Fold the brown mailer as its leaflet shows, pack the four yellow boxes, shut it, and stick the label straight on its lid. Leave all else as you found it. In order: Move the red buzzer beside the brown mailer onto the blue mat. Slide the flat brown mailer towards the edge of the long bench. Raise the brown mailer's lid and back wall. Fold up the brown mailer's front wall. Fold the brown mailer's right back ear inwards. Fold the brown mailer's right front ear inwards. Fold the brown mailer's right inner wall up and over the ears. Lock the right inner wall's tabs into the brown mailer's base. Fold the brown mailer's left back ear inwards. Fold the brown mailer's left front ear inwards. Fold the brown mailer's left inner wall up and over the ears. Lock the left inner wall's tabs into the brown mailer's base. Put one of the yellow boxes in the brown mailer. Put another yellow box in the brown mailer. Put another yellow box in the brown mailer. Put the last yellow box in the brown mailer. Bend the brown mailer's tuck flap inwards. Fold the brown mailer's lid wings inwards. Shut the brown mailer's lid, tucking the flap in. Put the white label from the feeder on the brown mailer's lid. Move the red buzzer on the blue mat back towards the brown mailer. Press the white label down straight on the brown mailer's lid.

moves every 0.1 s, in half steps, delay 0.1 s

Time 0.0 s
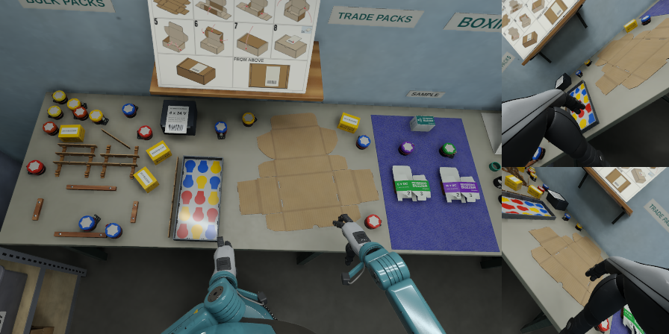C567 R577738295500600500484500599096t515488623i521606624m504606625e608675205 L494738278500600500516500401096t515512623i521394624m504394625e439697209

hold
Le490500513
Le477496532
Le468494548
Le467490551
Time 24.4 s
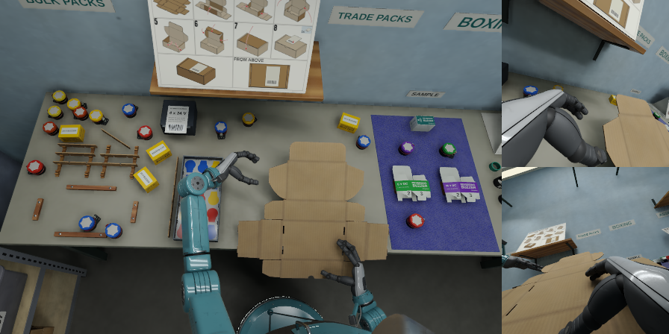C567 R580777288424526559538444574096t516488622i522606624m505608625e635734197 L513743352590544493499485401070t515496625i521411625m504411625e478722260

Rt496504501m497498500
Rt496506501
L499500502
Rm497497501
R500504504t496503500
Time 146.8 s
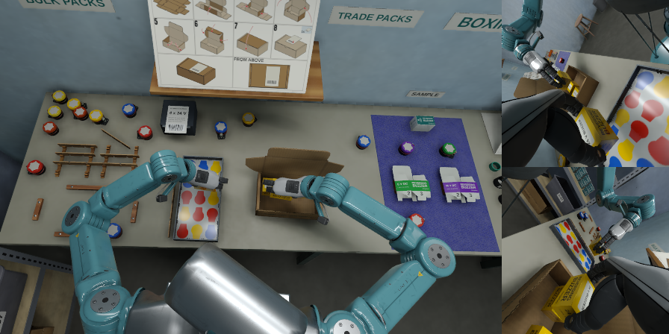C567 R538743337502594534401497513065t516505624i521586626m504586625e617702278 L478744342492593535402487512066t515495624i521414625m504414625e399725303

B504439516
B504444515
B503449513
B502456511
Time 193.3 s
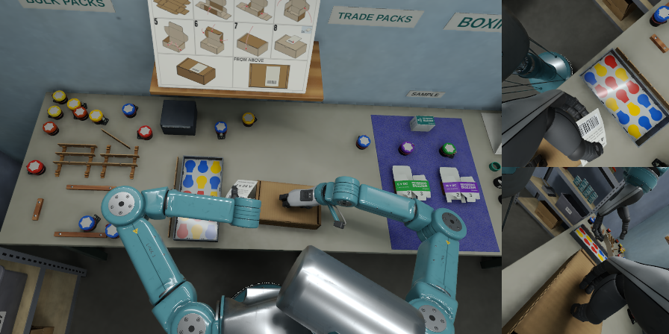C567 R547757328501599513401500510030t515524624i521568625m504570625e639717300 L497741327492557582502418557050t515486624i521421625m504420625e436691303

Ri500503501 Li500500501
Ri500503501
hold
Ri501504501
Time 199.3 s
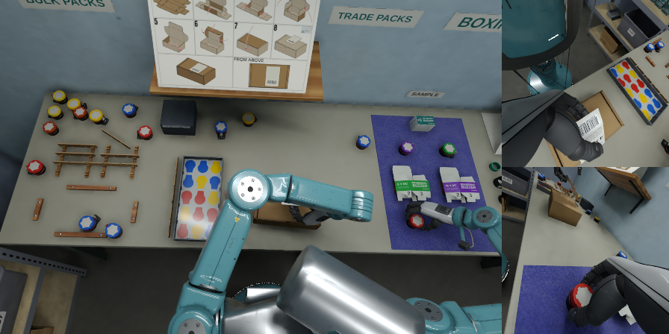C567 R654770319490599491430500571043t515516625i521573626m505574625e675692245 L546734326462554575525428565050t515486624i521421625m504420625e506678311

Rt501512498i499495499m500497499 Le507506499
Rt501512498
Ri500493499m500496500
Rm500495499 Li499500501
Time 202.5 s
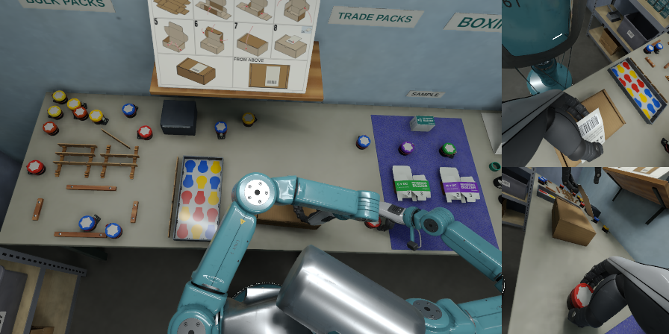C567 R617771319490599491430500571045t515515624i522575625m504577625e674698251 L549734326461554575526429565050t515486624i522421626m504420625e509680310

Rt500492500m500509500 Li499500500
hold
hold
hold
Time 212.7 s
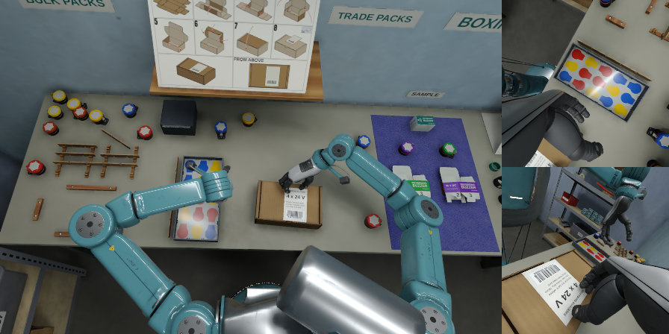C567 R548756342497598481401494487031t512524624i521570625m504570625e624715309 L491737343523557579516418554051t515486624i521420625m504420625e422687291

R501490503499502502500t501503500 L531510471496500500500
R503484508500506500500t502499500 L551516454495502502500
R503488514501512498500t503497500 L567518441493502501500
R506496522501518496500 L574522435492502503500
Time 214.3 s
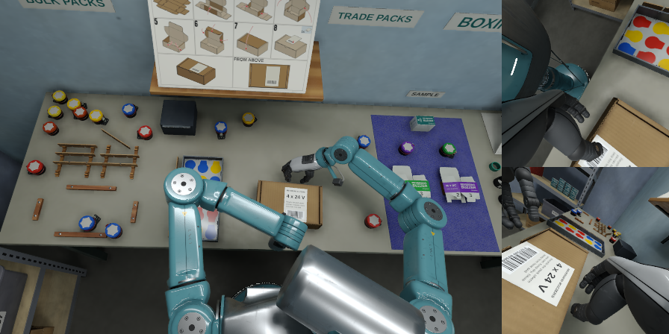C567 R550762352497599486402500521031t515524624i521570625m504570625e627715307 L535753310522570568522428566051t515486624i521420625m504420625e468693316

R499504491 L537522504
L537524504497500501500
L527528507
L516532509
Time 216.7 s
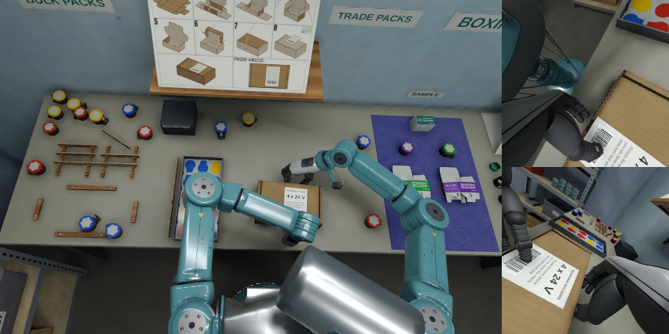C567 R550763350497599486402500521031t515524624i521570625m504570625e628716307 L546764315523571566523430568051t515486624i521420625m504420625e477701316

L501504509
L500504506
Lt501496500
hold
hold
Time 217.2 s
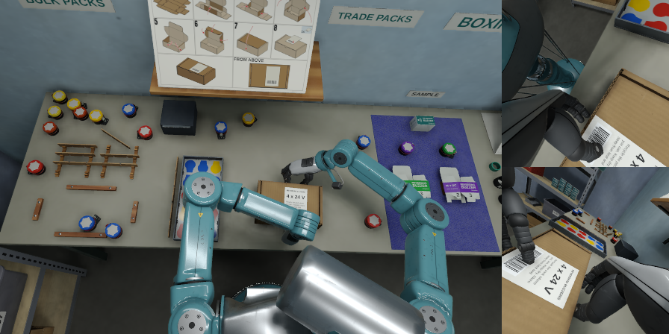C567 R550763350497599486402500521031t514524625i521570625m504570625e628716307 L546764316523571566523430568051t515486624i521420625m504420625e477700316

R501496509 L499494502t502496500
R500486515 L497480497
R499464513 L492458488
R499450502503500499500 L485438479t500501500
R499454480512500496500 L464430481t499502500
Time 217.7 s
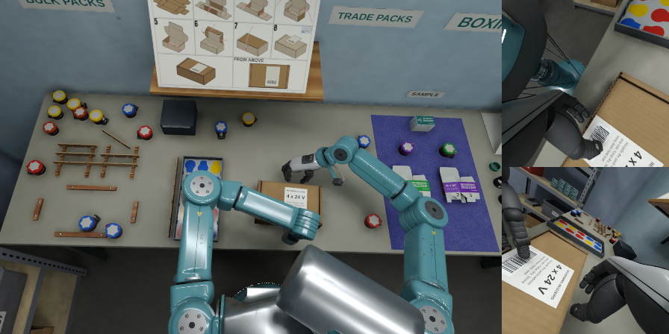C567 R550760352497599485402500521031t515523625i521570625m504570625e627714308 L545760315523572566523430568048t516483624i521420625m504420625e476698317

R497470458522500494500 L442432490t499503500
R495486442528500494500 L418444502
R494496439530500495500 L403454515
R495508453524500494500 L397464526e386472463
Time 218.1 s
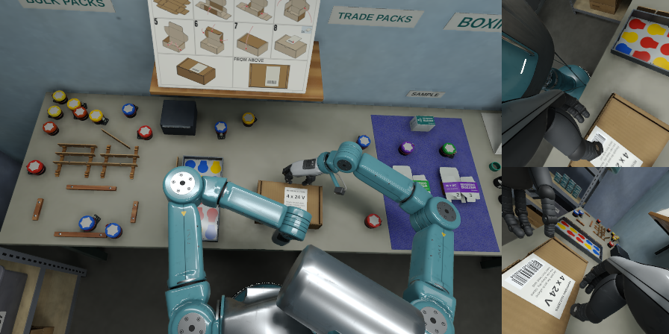C567 R550753346500600499402501521031t515523625i521570625m504570625e634710306 L534746313523572566523430568050t516485624i521420625m504420625e465690316

R497518469514500497500 L397470532
R498524484507498499500 L398478541
R500526496e501506496 L401484549
R500516500 L405488550
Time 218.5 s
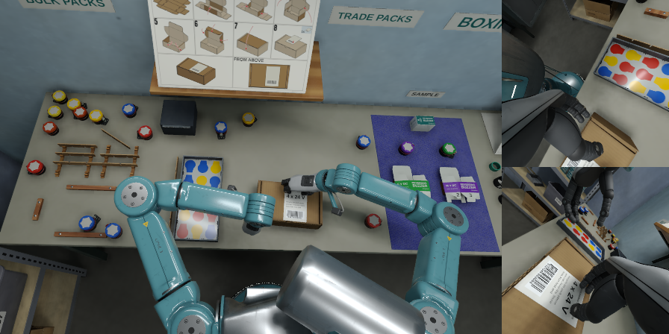C567 R549755339503599512402500521031t515523625i521570625m504570625e638712303 L512739320523572566523430568050t516486624i521420625m504420625e441686306

L412492549
R502502501t500501499 L433496538
R501494496 L457496526
R501492477i500501501 L480498513
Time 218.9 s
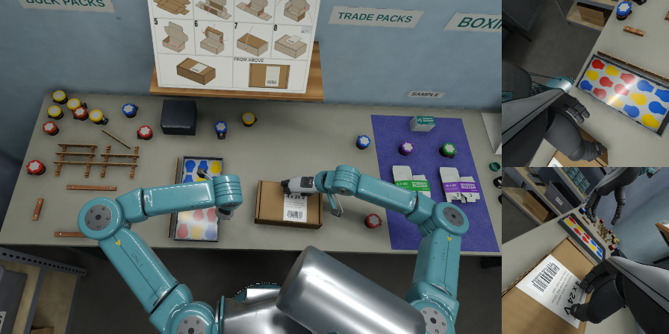C567 R549756339503599513402500520031t515523625i521570625m504570625e638711303 L494737329523572566523431568050t516486624i521420625m504420625e426687294

R497492458 L494498504
R496500455
R498508467
R499514482
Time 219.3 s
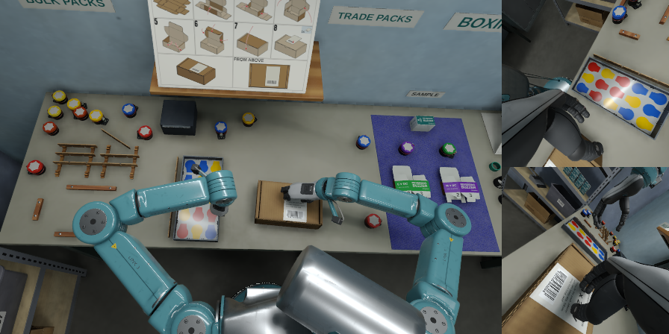C567 R548755332503599513402500520031t516524624i521571626m504570625e639712302 L492737331523572566523430568050t516486624i521420625m504420625e424687293

R500518494
hold
Ri500501500
R503504499
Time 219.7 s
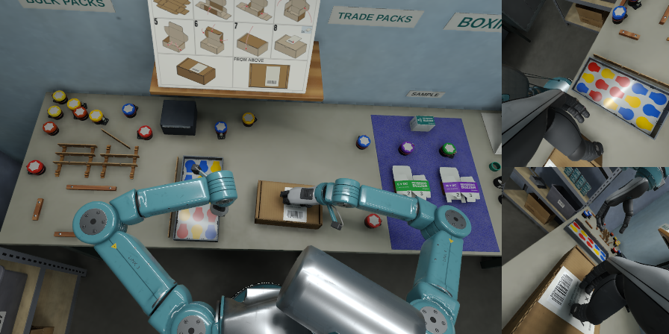C567 R548756330502599513402499520030t516524624i521569625m504570625e640713301 L492737331522572566523430568050t516486624i521420625m504420625e424687293

R502494494i501501500
R500490478
R496490462
R497500460
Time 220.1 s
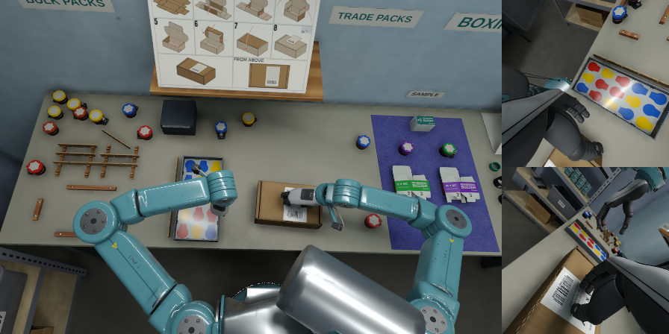C567 R548756328503599512402500520031t516524624i521570625m504570625e640712301 L492737331522572566523431568050t516486624i521420625m504420625e424687293

R497510469
R498516484
R500518494
R501514498
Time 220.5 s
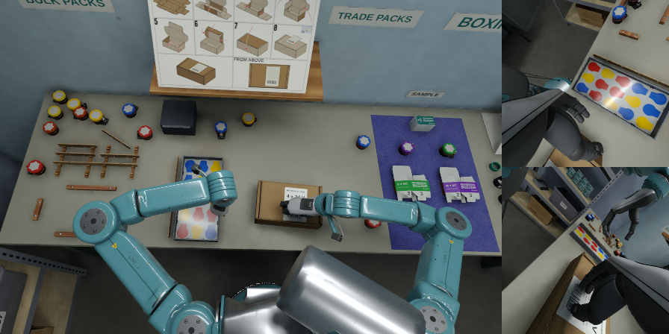C567 R548757321503599512402500520031t516524624i522570625m504570625e641714300 L492737331522572566523430568050t516486624i521420625m504420625e424687293

hold
hold
R503498499t500498501i500503501m500501500
R506482500t500495501i500506501m500504500
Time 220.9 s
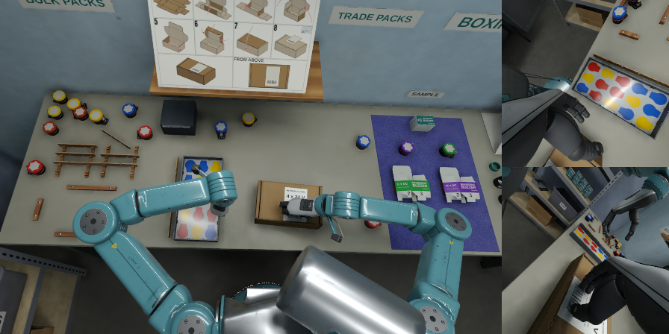C567 R547757321502599513402499520030t515524624i521569625m504570625e641714300 L492737331522572566523430568050t516486624i521420625m504420625e424687293

R518458503t500490500i500512500m500509500e516466502
R540440503t500492500i500508500
R567444505i500504500
R588456507
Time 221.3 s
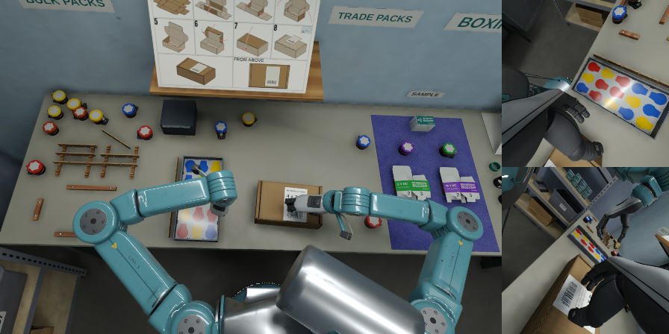C567 R553748321503599513402500520049t515515624i521580626m504578625e644709299 L492737331522572566523430568050t516486624i521420625m504420625e424687293

R596462508
R598462509
R594464507
R586468506
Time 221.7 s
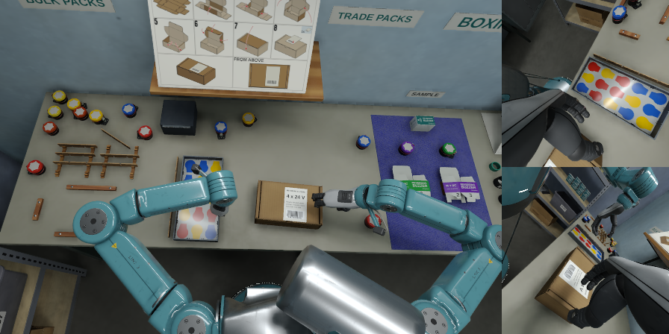C567 R573740323503599513402500520050t515514625i521580626m504579625e659702287 L492737331523572566523430568050t516486624i521420625m504420625e424687293

R563478504
R540486503
R518494503
hold
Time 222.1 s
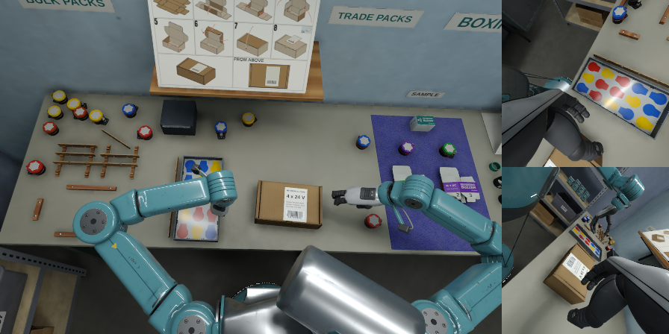C567 R585735323503599512402500520050t515514625i521580626m504579625e666698276 L492737331522572566523430568050t516486624i521420625m504420625e424687293

hold
R500500500
hold
hold
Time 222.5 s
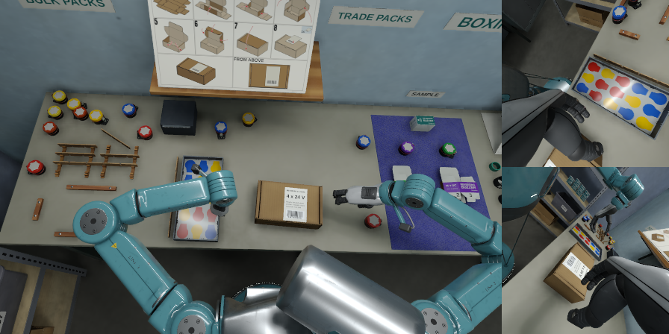C567 R585735324503599512402501520050t515514625i521580626m504579625e666698276 L492737331522572566523430568050t516486624i521420625m504420625e424687293

hold
hold
hold
hold
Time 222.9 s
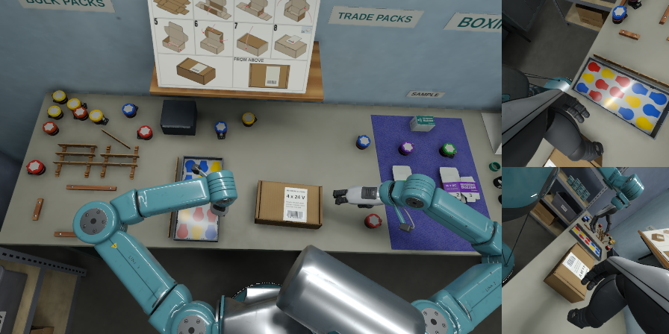C567 R585735324503599512402501520050t515514625i521580626m504579625e666698276 L492737331522572566523430568050t516486624i521420625m504420625e424687293

done
